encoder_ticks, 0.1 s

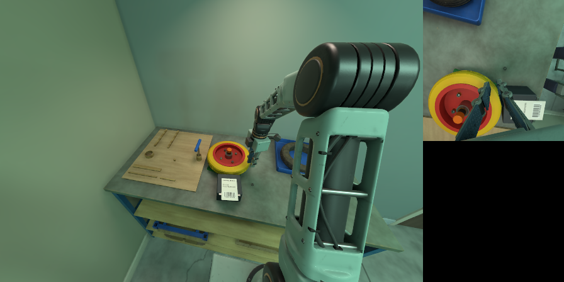R joints -5 27 -1 105 0 47 71, 510 41 1038, 2 0 -100, -92 -40 -2, 19. Torso joints 449. Base. Camera 3 151 1594, 74 14 -65, 19 -98 0
1987,2358,2041,3243,2051,2579,2855,19,449,0,0,2048

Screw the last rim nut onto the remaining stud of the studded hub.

2061,2347,2104,3312,2007,2528,2562,19,449,0,0,2048
